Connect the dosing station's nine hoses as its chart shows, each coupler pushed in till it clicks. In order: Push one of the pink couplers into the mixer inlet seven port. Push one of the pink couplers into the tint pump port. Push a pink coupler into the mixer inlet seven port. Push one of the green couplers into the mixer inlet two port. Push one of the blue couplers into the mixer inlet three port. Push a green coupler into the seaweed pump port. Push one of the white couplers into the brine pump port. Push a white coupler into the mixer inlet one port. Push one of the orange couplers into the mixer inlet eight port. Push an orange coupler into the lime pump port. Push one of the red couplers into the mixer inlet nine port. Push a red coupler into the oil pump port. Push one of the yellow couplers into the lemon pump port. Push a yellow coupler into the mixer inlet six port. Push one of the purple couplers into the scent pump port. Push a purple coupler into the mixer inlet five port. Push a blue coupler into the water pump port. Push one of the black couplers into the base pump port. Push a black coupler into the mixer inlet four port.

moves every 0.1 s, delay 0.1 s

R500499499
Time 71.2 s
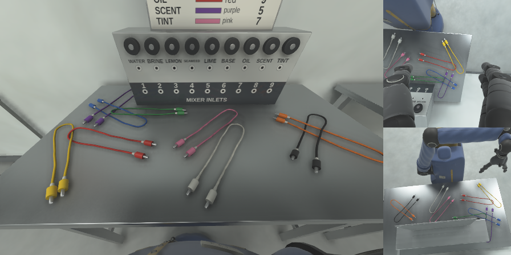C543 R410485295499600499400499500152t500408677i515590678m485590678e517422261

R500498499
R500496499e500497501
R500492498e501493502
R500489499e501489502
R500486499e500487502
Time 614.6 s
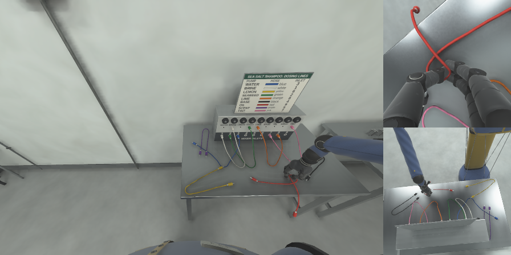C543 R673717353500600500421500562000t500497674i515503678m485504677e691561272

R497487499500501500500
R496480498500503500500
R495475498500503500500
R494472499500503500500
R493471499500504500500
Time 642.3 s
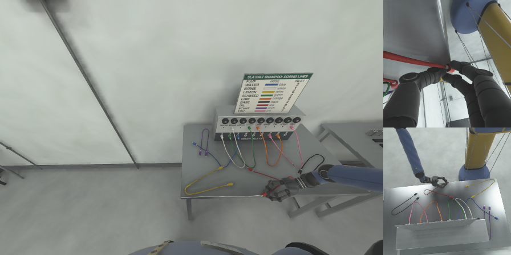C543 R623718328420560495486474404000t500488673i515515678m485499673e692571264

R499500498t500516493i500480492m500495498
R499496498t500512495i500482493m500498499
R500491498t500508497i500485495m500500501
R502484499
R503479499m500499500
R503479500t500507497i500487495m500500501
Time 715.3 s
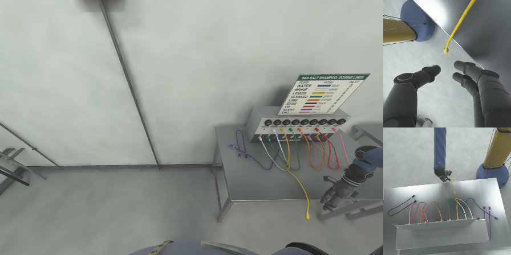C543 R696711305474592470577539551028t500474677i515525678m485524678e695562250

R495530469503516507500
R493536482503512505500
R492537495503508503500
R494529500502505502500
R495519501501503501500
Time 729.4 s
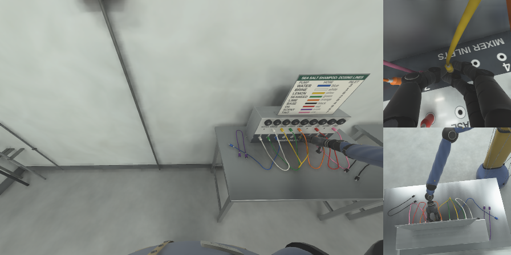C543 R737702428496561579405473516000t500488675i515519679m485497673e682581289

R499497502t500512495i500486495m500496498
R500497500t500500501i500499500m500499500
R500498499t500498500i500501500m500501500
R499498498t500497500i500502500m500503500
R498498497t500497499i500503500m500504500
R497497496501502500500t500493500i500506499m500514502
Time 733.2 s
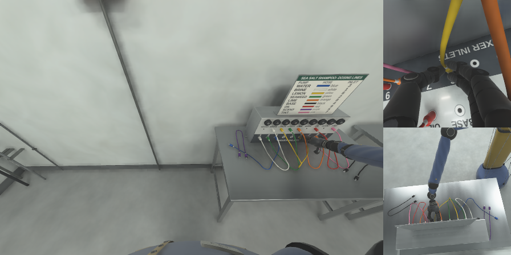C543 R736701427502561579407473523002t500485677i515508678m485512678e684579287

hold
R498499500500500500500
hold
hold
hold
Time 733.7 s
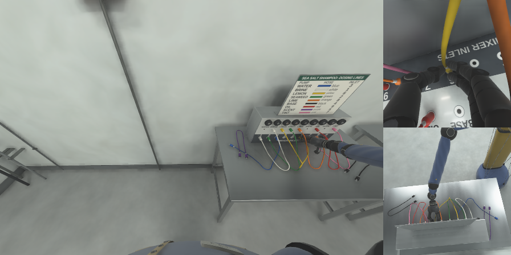C543 R736701426502561579407473524002t500485677i515509678m485512678e684578286

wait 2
R497498502501500499500i500496498
R498498501t500500499i500502499m500501499
R498498499t500493500i500511500m500509500
R498498498t500489500i500515500m500512500
R498498497t500489501i500515501m500511501
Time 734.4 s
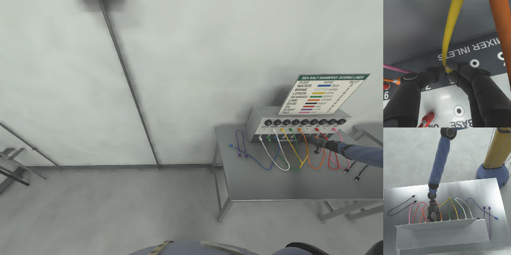C543 R736701426503560580406473523011t500482676i515514678m485516678e684578285

R498497495t500494500i500508500
R499496492t500498500
R499495489
R499493484
R499491479t500501500m500499500
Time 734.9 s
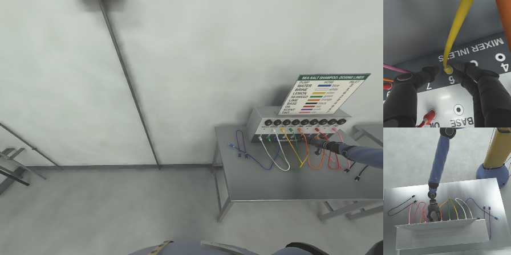C543 R736701423503560580407473524028t500474677i515525678m485524678e685577282

R500484472499500500500t500504499i500498499m500497499
R500478467498499500500t500501500i500501500m500499500
R498473463497499501500i500499500
R495470463496499501500
R489466466495499500500i500499501
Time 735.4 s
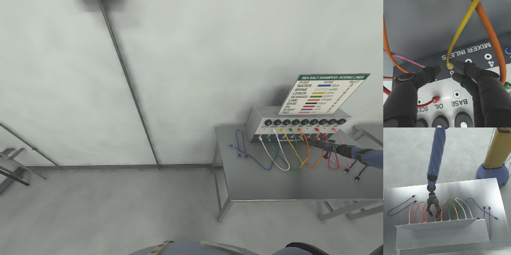C543 R735692406503563578407474525026t500475677i515524678m485523678e693565259

R481462472494499500500
R472460481493499501500
R466460489491499501500
R462460496491498501500
R459461500491498501500
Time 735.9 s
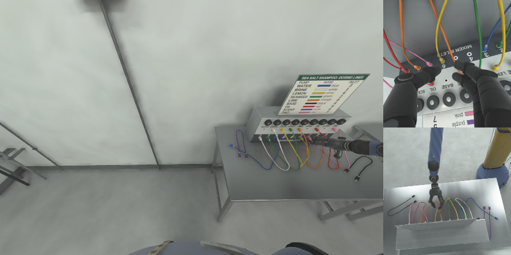C543 R722672395503572570406477527026t500475677i515524679m485523678e696558240

R458463501490499500500
R456464501490499500500
R453469501490499501500
R450476502489499501500
R447485502489499500500
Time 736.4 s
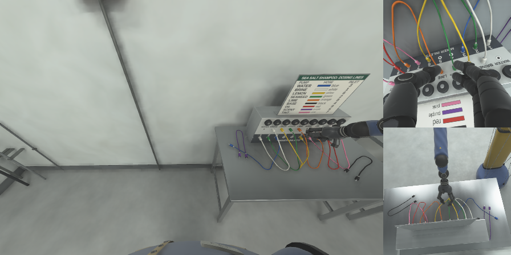C543 R699655395501582557406481529026t500475677i515524679m485523678e696556242

R446491502489499500500
R445497502489499500500
R445502501489499500500
R445504501490499500500
R444506501490499501500
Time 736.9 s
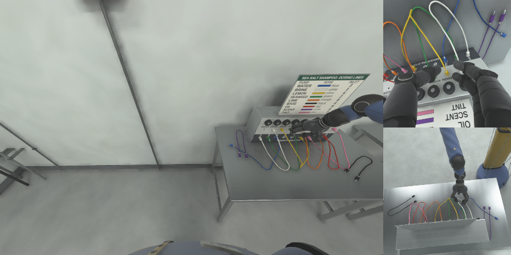C543 R674653395501590543406487530026t500475677i515524679m485523678e695555255

R446511501490499500500
R448517501490500500500
R451524501491500500500
R455529501492499500500
R459533500492499500500
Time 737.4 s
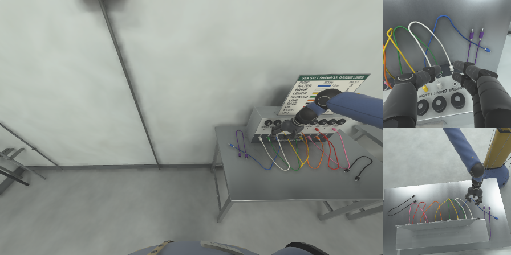C543 R646662396500596527405491531026t500475677i515524679m485523678e690557277

R462535499493500500500e482487545
R464536499494500500500e479487545
R462538499494499500500e478497544
R462538500493499500500e477512541
R467537499493500500500e477518537
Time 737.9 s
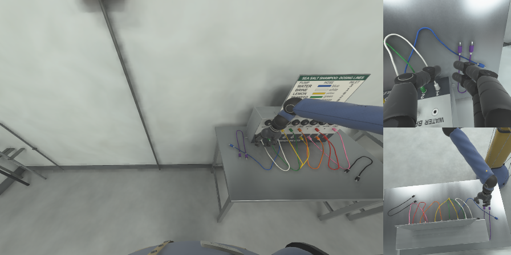C543 R624684396500599513405496531026t500475677i515524679m485523678e678559304

R470537500493500500500e475517537
R476537499493499500500e475518534
R485529499494499500500
R494518500496500500500
R498508499498500500500
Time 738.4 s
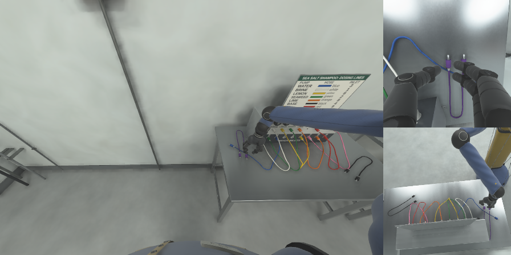C543 R613703396500600500405500530026t500475677i515524679m485523678e667566318

R499501499
hold
hold
R498504500m500501500
R498510501
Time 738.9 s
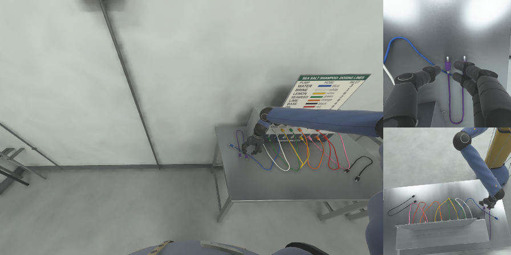C543 R613705396500600499405500530026t500475677i515524679m485523678e666567319

R498515501
R499517501500501500500
R498517501
R498515501
R498513500
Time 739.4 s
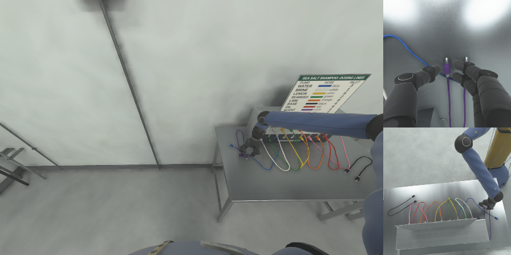C543 R612714397500600498405500531026t500475677i515524679m485524678e663573322

R499510500
R500505503e495504505
R501501508e493501508
R502500512i500501500
R502500513
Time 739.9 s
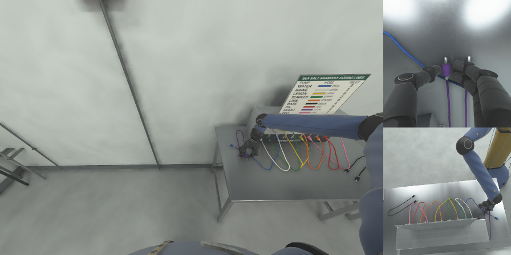C543 R612718400500600498405500531025t500475677i515523678m485523678e662574324

R502500513
R502500511t500504500i500496500m500497500
R501500506t500505500i500495500m500496500
R501501501t500505500i500495500m500496500
R500501499t500505500i500495500m500496500
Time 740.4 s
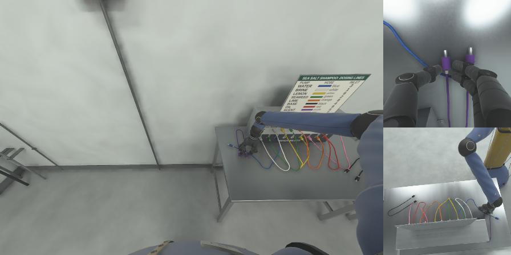C543 R614718406500600498405500531019t500478677i515520678m485521678e659574327

Rt500505500i500495500m500496500
Rt500505500i500495500m500496500
Rt500500499i500499500m500496500
Rt500499499m500495500
Ri500500499m500495500
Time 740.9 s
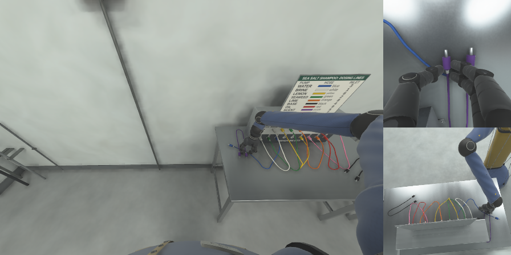C543 R614718406500600499405500531013t500481677i515516678m485516678e659574327

Ri500501500m500496500
Rt500499500m500496500
Rm500496500
Rm500496500
Rm500496500
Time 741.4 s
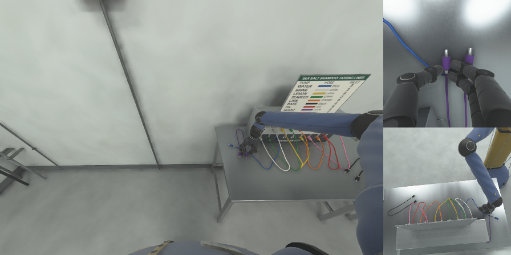C543 R614718406500600499405500531012t500479676i515517678m485511678e659574327

Rm500496500
Rm500496500
Rm500495500
hold
Rm500495500
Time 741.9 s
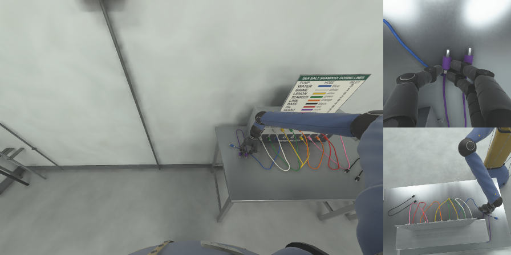C543 R614718406500600499405500531011t500479676i515517678m485508678e659574327

Rt500505499i500496499m500497499
Rt500515495i500488496m500490495
Rt500524489i500481492m500483491
Rt500525488i500479491m500481490
hold
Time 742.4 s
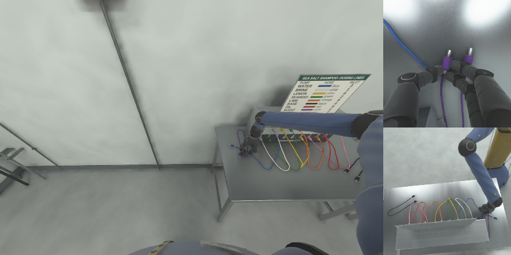C543 R614718406500600499405500531005t500482676i515515678m485504677e659574327

hold
R500499499
R500497500t500522490i500481492m500483491
Rt500520491i500483493m500485492
Rt500515494i500487495m500489495
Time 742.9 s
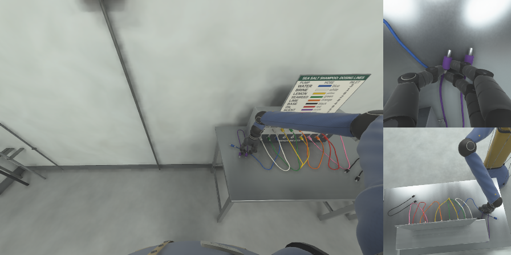C543 R614718406500600499405500531004t500482675i515515678m485504677e659574327

Rt500514494m500490495
Rt500516494i500486495m500488495
R499498498t500516493m500488494
R499498496i500485494
R498498493t500517493m500487494
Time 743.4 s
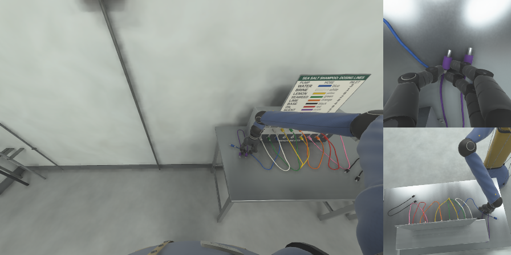C543 R614718406500600499405500531005t500482676i515515678m485504677e659574327

R497498490
R497498487
R496498484
R496498484
R496498486
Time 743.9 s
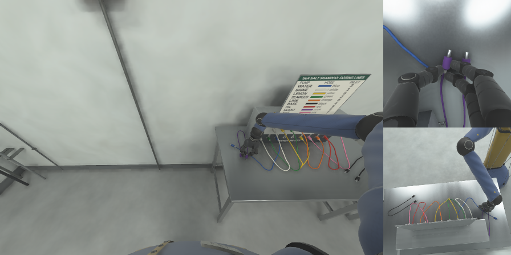C543 R613718401500600499405500531005t500482676i515515678m485504677e661574324

R498498489
hold
R499498498
Re497499504
hold
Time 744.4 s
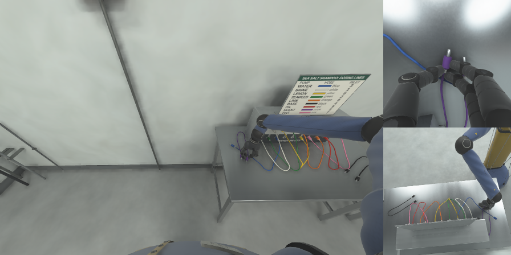C543 R612718397500600499405500531003t500483675i515514678m485504678e663574322

hold
hold
hold
R500499498
R500499497
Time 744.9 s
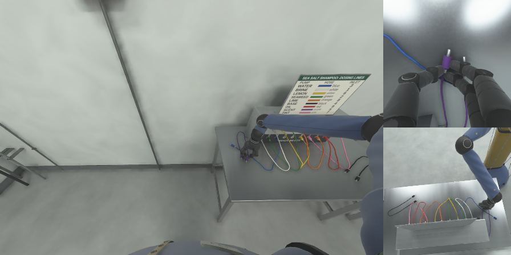C543 R612718397500600498405500531003t500483675i515514678m485504678e663573322

hold
hold
hold
hold
R498498491500496499500
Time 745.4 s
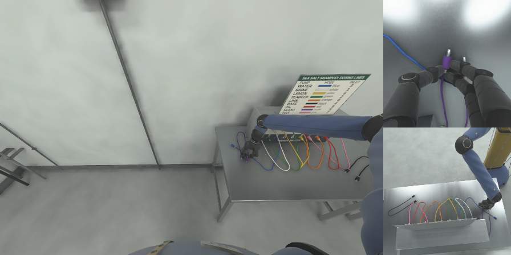C543 R612718396500600498405500531003t500483675i515514678m485504678e663573322

R497498482500492500500
R497497472501487500500
R497496466501484500500t500518492i500485494m500486493
R498495463500482500500
R498495464500481500500t500520491i500483493m500484492e513492484
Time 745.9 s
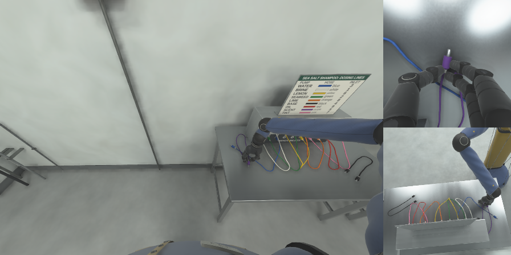C543 R611717384500600499400500510003t500483675i515514678m485504678e670571314

R500497465500481500500t500523489i500481491m500482490
R502497465499481500500t500524488i500480491m500481490
R504498465499481500500
R505498466499481500500
R506498466499481500500
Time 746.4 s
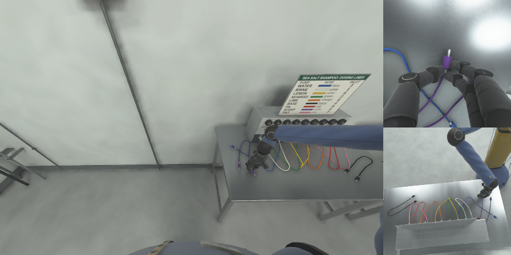C543 R612716367501600499403501477003t500483675i515514678m485504678e676568306

R507498468500481500500
R509499470500482500500e512494479
R511499472499482500500
R514498474499481500500
R517499475499481500500
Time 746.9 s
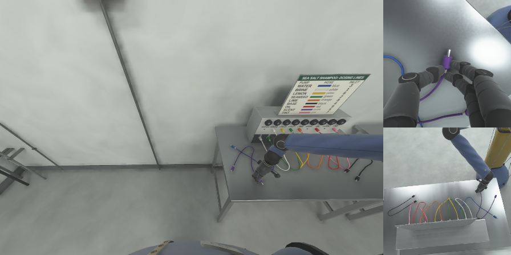C543 R617716350501600499417501445002t500484675i515514678m485503677e682566294

R519499477500481500500
R521498479500481500500
R522498480500482500500
R523498482500482500500
R524499483500481500500
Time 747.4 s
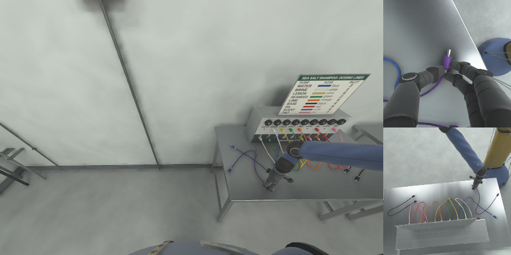C543 R628716339501600500442500419002t500484675i515514678m485503677e689564279

R525499483500481500500
R526498483500481500500
R525498484500482500500
R520498487500485500500
R514499491500489500500
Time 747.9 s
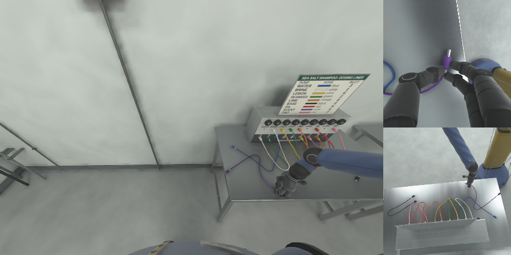C543 R642716330501600500474500404002t500484675i515514678m485503677e693562263

R507499495t500521490i500481492m500483491
Rt500516493i500485494m500488493
R499498499500500499500
hold
Rm500487494
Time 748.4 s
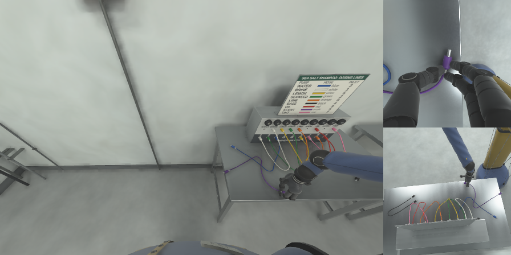C543 R646716328501600500483500401003t500483675i515515678m485504677e694562259

R499498499
B500497500
B499491500
B499485500
B499479500
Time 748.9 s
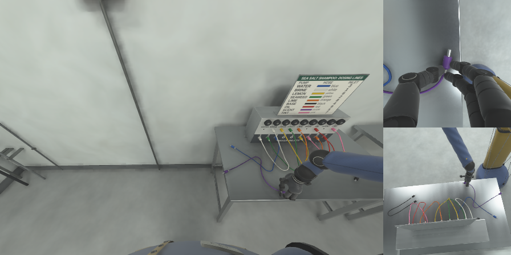C543 R646716328502600500483500401003t500483675i515515678m485504678e695562259

B499473500
B499469500
B498465500
B498462500
B498461500
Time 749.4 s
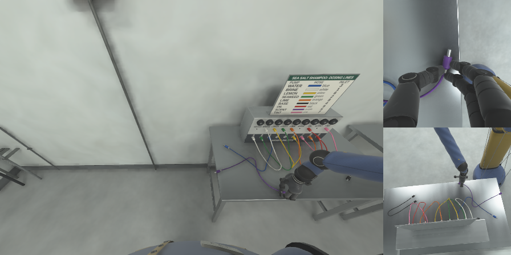C543 R646716327501600500483500401003t500483675i515515678m485504678e694562259

B498461500
B498462500
B499464500
B499466500
B498470500
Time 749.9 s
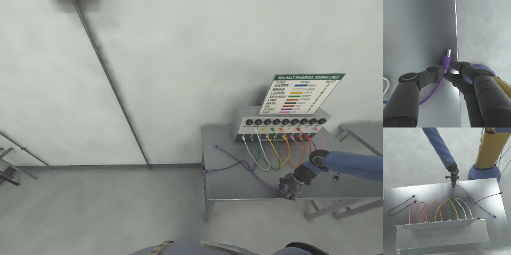C543 R645716328501600500483500401003t500483675i515514678m485504678e695562259

B499476500
B499481500
B499487500
B500494500
hold
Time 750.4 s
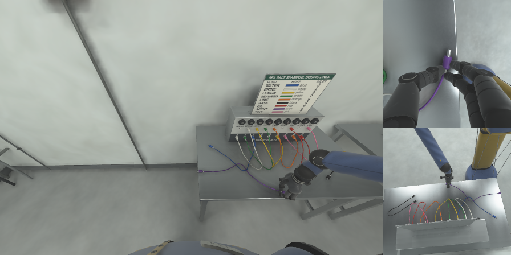C543 R645716328501600500483500401003t500483675i515514678m485504678e693562259

hold
hold
hold
R507499499500497500500
R515499499500493500500
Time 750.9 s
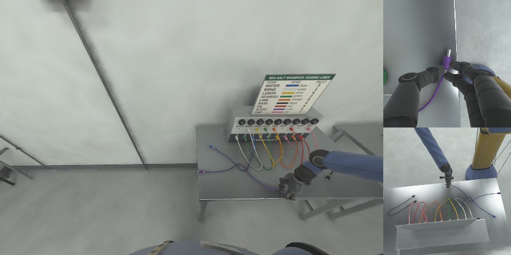C543 R646716328501600500483500401003t500483675i515514678m485504678e694562259

R523498499500490500500
R528498499500487500500
R531498500500486500500t500517493i500484494m500486493
R531499501500485500500
R532499502500484500500t500520491i500482493m500484492
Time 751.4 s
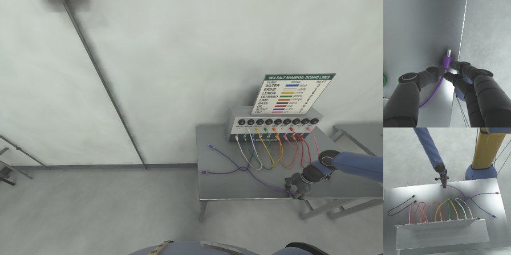C543 R659716328501600500503500400003t500483675i515514678m485504678e695561253

R532499503501484499500t500523489i500480491m500482490
R531499504501484499500t500524488i500479490m500481489
R529499504500484500500m500481490
R528499505500485500500i500479491
R527499506500485499500
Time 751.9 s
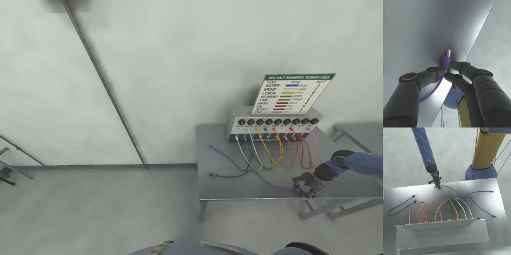C543 R676717330501600501533500406002t500484675i515514678m485503677e695561248

R525499506500485499500
R524499505500486500500t500521490i500481492m500483491
R523499505501487500500t500519491i500483493m500485492
R520499504501488499500t500516493i500485494m500486493
R516499503500491499500m500487493
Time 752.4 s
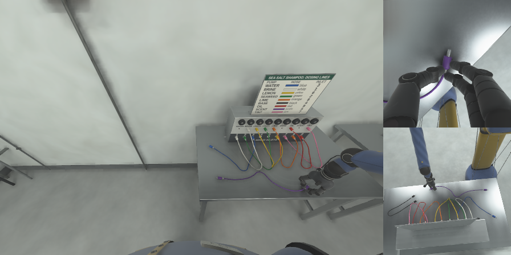C543 R690717333500600501558501418002t500484675i515514678m485503677e695561249

R511499502500493500500m500487494
R505499501t500510496i500491496m500495496
Rt500499499i500502498m500510499
Rt500492501i500509500m500514499
Rt500490501i500510500m500520501
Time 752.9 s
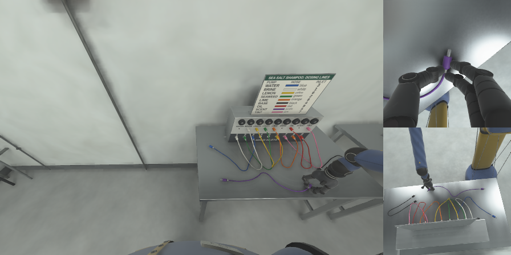C543 R696718335500600502566501425005t500483675i515516678m485506677e695561250

Rt500490502i500509501m500515502
Rt500496501i500504501m500508501
Ri500501500
R499497499t500501500i500499500
R499494499
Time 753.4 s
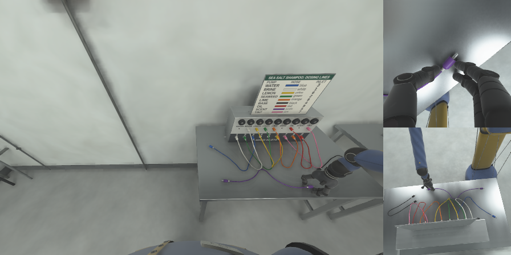C543 R696718335501600502566501425029t500473677i515526678m485524678e695561250

R499490499
R499483499
R499477499
R499472498
R498470499
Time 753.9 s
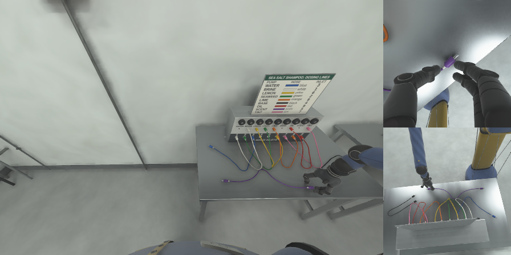C543 R696711334501600502566501425028t500474677i515525678m485525678e696560245

R499474500
R499480500
R499489499499500500500
hold
R499498500
